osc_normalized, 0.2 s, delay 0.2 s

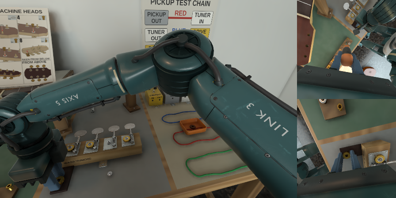R 356 168 30, 0 0 -100, 100 -1 0, 23. L 374 352 261, 0 -23 -97, -91 -39 9, 28. Base. Camera 118 -20 374, 85 -19 -49, -22 -97 0

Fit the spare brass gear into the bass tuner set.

[0.000, 0.000, 0.016, 0.000, 0.000, 0.000, 0.68, 0.000, 0.000, 0.000, 0.000, 0.000, 0.000, 1.00, 0.000, 0.000, 0.000]
